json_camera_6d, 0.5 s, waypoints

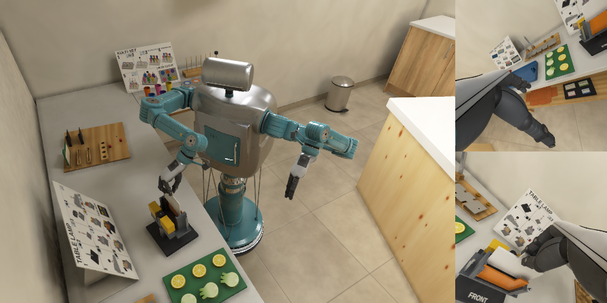R -218 153 1135, -11 78 61, -85 25 -47, 0, tips 15 39 124, 24 52 126, 6 55 125. L 252 129 1121, -3 75 66, 50 -56 66, 96, tips 15 12 123, 21 -106 124, 4 -106 125. Base. Camera 1129, 3 -75 -66
{"right": {"position": [-0.218, 0.153, 1.135], "rotation": [0.518, 0.571, -0.636, -0.848, 0.245, -0.470], "gripper": 0.000, "thumb": [0.015, 0.039, 0.124], "index": [0.024, 0.052, 0.126], "middle": [0.006, 0.055, 0.125]}, "left": {"position": [0.252, 0.129, 1.121], "rotation": [-0.867, -0.345, 0.360, 0.498, -0.560, 0.662], "gripper": 0.096, "thumb": [0.015, 0.012, 0.123], "index": [0.021, -0.106, 0.124], "middle": [0.004, -0.106, 0.125]}, "base": [0.000, 0.000, 0.000]}

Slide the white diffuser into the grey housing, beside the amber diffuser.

{"right": {"position": [-0.220, 0.155, 1.140], "rotation": [0.519, 0.554, -0.651, -0.849, 0.246, -0.468], "gripper": 0.000, "thumb": [0.019, 0.055, 0.118], "index": [0.021, 0.043, 0.123], "middle": [0.006, 0.048, 0.122]}, "left": {"position": [0.251, 0.129, 1.122], "rotation": [-0.866, -0.345, 0.361, 0.499, -0.560, 0.662], "gripper": 0.096, "thumb": [0.015, 0.012, 0.123], "index": [0.021, -0.106, 0.124], "middle": [0.004, -0.106, 0.125]}, "base": [0.001, 0.000, -0.001]}
